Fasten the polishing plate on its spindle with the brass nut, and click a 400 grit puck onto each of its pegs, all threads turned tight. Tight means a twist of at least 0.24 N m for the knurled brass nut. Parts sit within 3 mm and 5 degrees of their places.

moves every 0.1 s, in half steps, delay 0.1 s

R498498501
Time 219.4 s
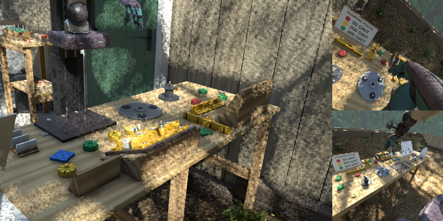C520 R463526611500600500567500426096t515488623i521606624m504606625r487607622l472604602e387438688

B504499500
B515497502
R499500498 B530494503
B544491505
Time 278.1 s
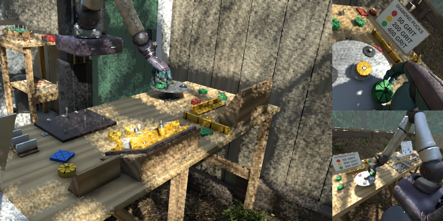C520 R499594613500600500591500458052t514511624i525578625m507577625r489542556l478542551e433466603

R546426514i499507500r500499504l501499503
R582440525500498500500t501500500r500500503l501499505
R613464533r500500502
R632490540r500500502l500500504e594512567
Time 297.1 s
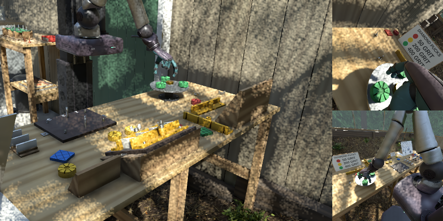C520 R504588644500600500597500477088t515496624i524598625m506599626r490540560l478541553e443455627

R427400510r500500502l501499503
R430408509r500500502
R442426508r500500502
R457444508r500500502l500500501
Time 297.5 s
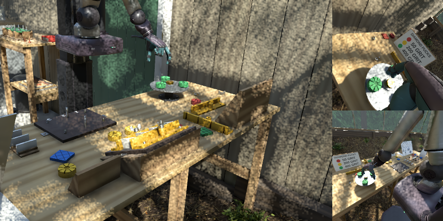C520 R493571646500600500597500477089t515495624i524599625m506599625r490540563l479539558e423442642

R472466505r500500502l500500501
hold
hold
hold
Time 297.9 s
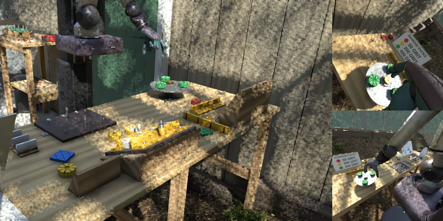C520 R487564647500600500597500477089t515495624i524599625m506599625r490540565l479539559e411438652

hold
hold
hold
hold
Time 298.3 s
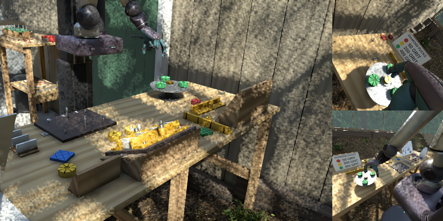C520 R487564647500600500597500477089t515495624i524599625m506599625r490540566l479539559e411438652

hold
hold
hold
hold
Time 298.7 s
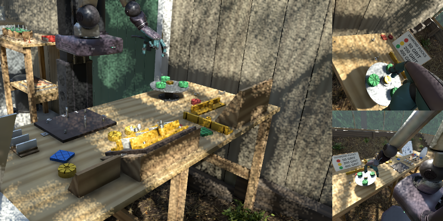C520 R487564647500600500597500477089t515495624i524599625m506599625r490540566l479539559e411438652

done
